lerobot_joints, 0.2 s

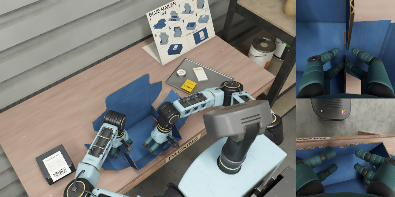R joints 64 28 -75 118 71 -88 -6, 364 3 68, 1 23 -97, -1 97 23, 38, tips 19 -27 112, 19 27 113, -19 27 114, -19 -27 113. L joints 68 35 -76 97 72 -92 -30, 476 121 35, 1 0 -100, -1 100 0, 29, tips 19 23 131, 19 -23 131, -19 -7 127, -19 7 127. Torso joints 648. Base. Camera -116 428 1193, 50 -39 -78, -62 -79 0
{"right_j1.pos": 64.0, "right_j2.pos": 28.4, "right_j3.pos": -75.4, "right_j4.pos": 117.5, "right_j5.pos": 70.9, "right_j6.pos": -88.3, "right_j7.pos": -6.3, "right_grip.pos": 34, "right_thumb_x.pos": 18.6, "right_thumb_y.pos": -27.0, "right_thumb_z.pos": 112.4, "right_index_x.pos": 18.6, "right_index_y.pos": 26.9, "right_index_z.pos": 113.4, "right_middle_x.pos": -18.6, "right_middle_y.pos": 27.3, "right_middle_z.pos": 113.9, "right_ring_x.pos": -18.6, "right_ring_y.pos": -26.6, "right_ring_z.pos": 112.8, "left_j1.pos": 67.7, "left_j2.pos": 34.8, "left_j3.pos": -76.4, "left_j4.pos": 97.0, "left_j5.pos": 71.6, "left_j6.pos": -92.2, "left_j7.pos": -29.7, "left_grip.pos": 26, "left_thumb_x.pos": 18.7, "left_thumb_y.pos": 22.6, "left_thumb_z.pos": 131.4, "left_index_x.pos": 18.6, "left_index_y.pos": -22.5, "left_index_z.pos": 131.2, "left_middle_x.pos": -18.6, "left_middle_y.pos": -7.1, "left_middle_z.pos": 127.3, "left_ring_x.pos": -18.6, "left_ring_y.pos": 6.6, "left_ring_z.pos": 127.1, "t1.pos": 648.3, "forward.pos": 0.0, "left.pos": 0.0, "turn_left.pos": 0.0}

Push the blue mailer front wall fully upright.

{"right_j1.pos": 58.3, "right_j2.pos": 30.1, "right_j3.pos": -77.2, "right_j4.pos": 126.5, "right_j5.pos": 65.4, "right_j6.pos": -82.9, "right_j7.pos": -0.3, "right_grip.pos": 22, "right_thumb_x.pos": 18.6, "right_thumb_y.pos": -25.0, "right_thumb_z.pos": 111.4, "right_index_x.pos": 18.6, "right_index_y.pos": 23.9, "right_index_z.pos": 111.4, "right_middle_x.pos": -18.6, "right_middle_y.pos": 24.3, "right_middle_z.pos": 111.9, "right_ring_x.pos": -18.6, "right_ring_y.pos": -23.6, "right_ring_z.pos": 110.8, "left_j1.pos": 67.6, "left_j2.pos": 34.5, "left_j3.pos": -76.6, "left_j4.pos": 96.3, "left_j5.pos": 71.7, "left_j6.pos": -92.2, "left_j7.pos": -30.0, "left_grip.pos": 26, "left_thumb_x.pos": 18.7, "left_thumb_y.pos": 22.5, "left_thumb_z.pos": 131.5, "left_index_x.pos": 18.6, "left_index_y.pos": -22.4, "left_index_z.pos": 131.3, "left_middle_x.pos": -18.6, "left_middle_y.pos": 6.5, "left_middle_z.pos": 120.4, "left_ring_x.pos": -18.6, "left_ring_y.pos": -6.5, "left_ring_z.pos": 120.3, "t1.pos": 648.2, "forward.pos": 0.1, "left.pos": 0.0, "turn_left.pos": 0.0}
